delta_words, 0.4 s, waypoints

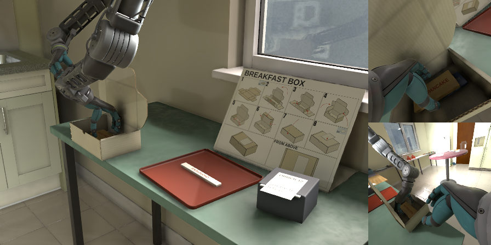R -433 325 1445, 63 72 -30, -42 -1 -91, 37, tips 15 21 125, 24 72 125, 6 72 125, -10 40 66. L -278 478 1263, 0 100 2, -77 1 -64, 72, tips 15 -3 124, 22 -89 126, 4 -92 125, -12 -90 122. Base. Camera 1330, 0 33 94, 100 0 0

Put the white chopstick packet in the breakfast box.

R right 0 close 1t500500500i500500500m500500500r500500500 L right 23 up 50 near 37 close 1t500500500i500500500m500501500r500500500 B500500500
